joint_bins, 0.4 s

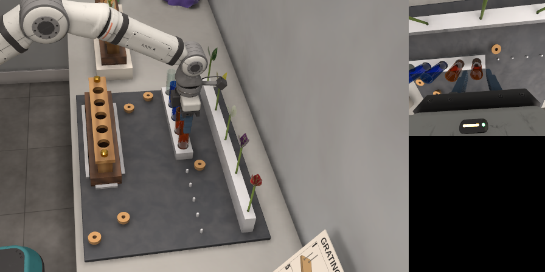R joints -4 52 68 0 60 4, 736 46 133, 0 0 -100, 0 -100 0, 42. Torso joints 562. Base. Camera 480 -999 1154, 21 68 -70, 98 -20 9

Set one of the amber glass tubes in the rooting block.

128 131 129 128 124 128 97 128 128 128 128
